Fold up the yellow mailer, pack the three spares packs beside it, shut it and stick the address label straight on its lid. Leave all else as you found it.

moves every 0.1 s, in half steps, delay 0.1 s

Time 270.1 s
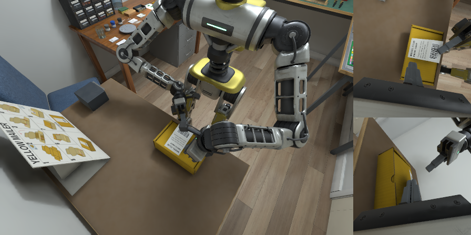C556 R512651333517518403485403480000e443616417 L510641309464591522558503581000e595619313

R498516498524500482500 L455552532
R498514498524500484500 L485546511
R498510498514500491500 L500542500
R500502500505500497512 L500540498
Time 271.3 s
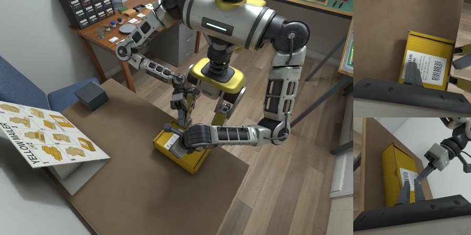C556 R506650338503529404472408471012e442615421 L499657316464590522558504581000e588625319

R402468511486554520500e511514508 L523484529
R408470512486550520500e511514504 L532498543
R443482507489532512500 L526516534
R479494502 L509524514
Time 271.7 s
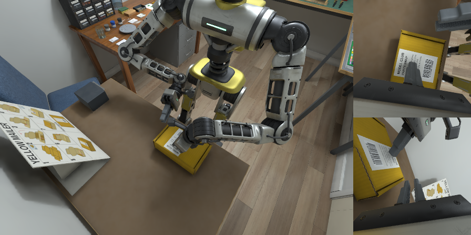C556 R485644340463517409479403491012e443618424 L504655322464591522558503581000e592626320

L502518502
L500504502
L503492505
L508480512
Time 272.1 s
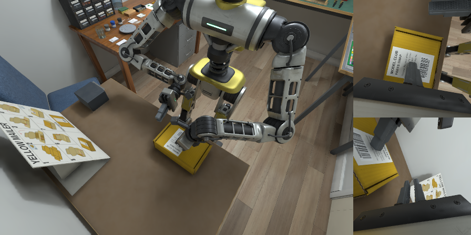C556 R483643341458514410480402494012e444619424 L505658324464591522558504581000e594627321

L521484529
L532500543e535504509
L526518534
L511524515
